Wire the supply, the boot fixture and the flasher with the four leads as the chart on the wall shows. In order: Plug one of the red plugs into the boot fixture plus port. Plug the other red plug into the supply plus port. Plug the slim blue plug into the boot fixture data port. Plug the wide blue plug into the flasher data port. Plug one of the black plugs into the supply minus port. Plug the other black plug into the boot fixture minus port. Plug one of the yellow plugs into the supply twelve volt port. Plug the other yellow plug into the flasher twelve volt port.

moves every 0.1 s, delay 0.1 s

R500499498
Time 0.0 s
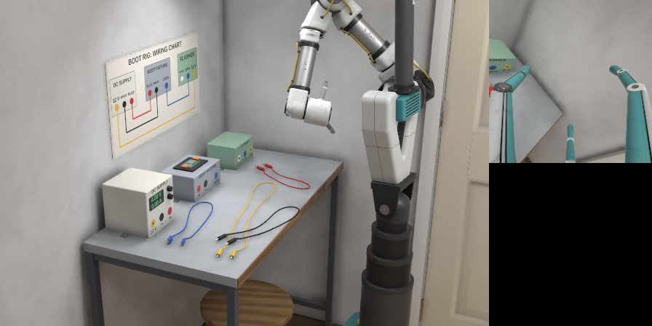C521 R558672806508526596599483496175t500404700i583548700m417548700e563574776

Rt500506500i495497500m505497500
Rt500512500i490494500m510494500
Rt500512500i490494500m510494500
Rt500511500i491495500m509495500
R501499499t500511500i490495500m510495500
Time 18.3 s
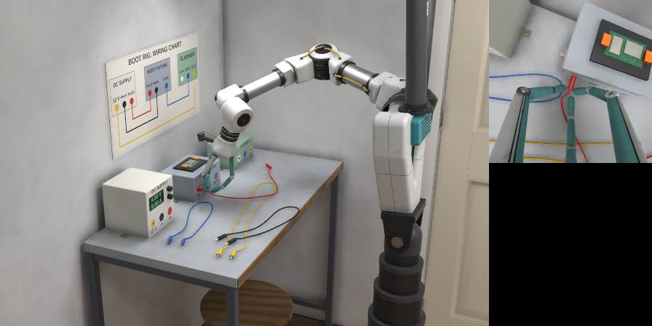C521 R466722755466592517558507581020t500482698i508510698m485510699e563625786

Ri504500501
R508494496
R522487492
R538479493500502502500i501500500
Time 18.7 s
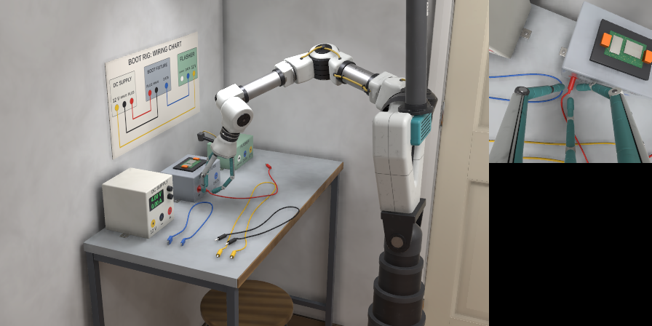C521 R467722755466592517558507581028t500480699i517511699m482510699e563625786

R552475500499506505500
R555478516499510509500
R551486535498514511500e566495531
R543494550498516512500
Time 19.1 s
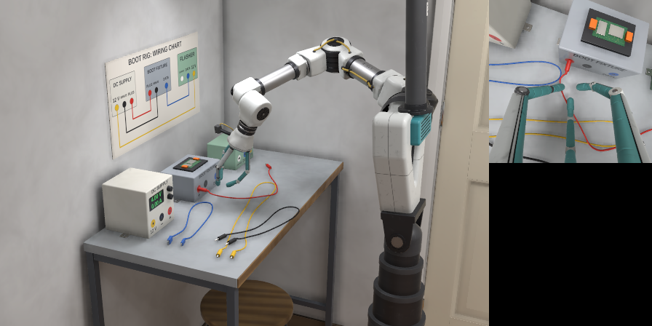C521 R481715755462591518562511578028t500479699i518511699m482510699e575620793

R537498558498518511500
R533499560498519509500
R533499561498519506500e556514515
R532499562498519503500e552512511
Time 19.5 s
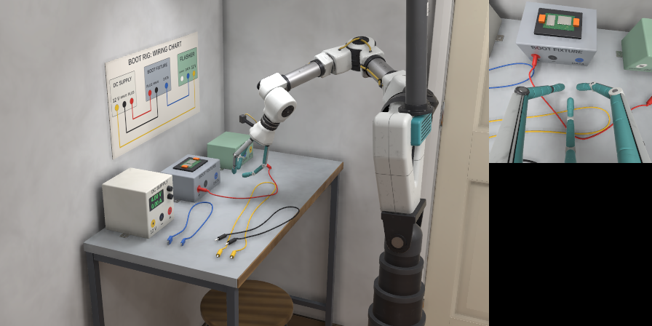C521 R494713774454585524574522564028t500479699i518511699m482510699e598622802

R531499562498519501500e545508507
R530498562498520498500
R529498562496521494500
R527497562495521489500
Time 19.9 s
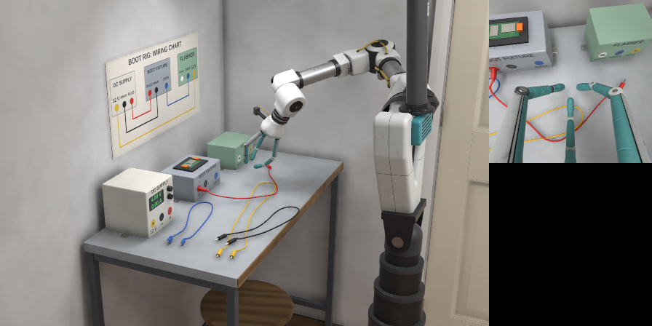C521 R504714795458585531585525546028t500479699i518511699m482510699e613625805

R526498562493522485500
R524502558492521482500
R521509551492519482500e480500499
R516516538493514485500e477501498
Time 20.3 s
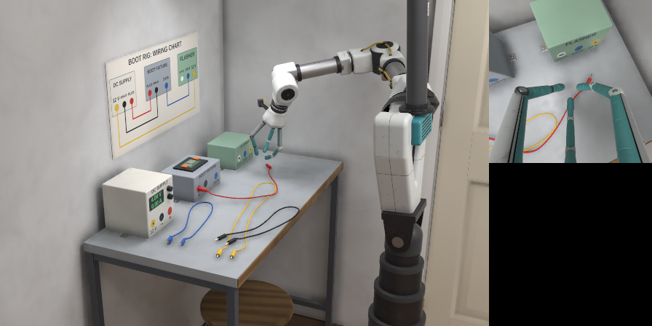C521 R515714817479592533597514522028t500479699i518511699m482510699e616626805

R510522524496509490500
R506520512
R502512504500502498500
R502504500
